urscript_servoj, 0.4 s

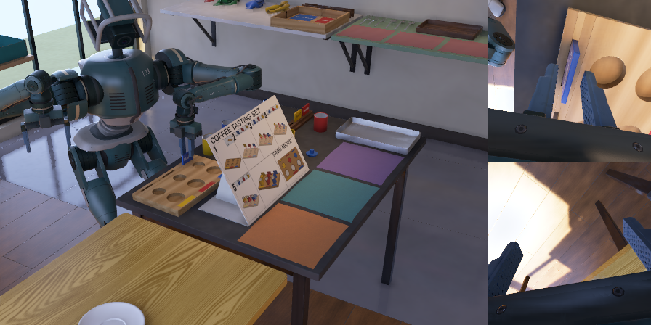R joints 122 88 -89 125 -69 116 -123, 284 -374 213, -1 -1 -100, 25 97 -1, 110. L joints 93 36 -92 127 92 -89 22, 329 97 63, 0 1 -100, 93 36 0, 26. Torso joints 243. Base. Camera 1945 -839 1007, -71 52 -47, 59 80 0
servoj([2.1352, 1.5394, -1.5586, 2.1881, -1.1970, 2.0300, -2.1491]) # right
rq_move(0) # right
servoj([1.6149, 0.6266, -1.6047, 2.2090, 1.5992, -1.5546, 0.3761]) # left
rq_move(194) # left
set_torso([0.243])
set_base([0.000, 0.000, 0.0000])

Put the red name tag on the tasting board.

servoj([2.1499, 1.5385, -1.5725, 2.1880, -1.1960, 2.0302, -2.1483]) # right
servoj([1.7313, 0.7520, -1.5170, 2.2278, 1.7655, -1.6388, 0.2789]) # left
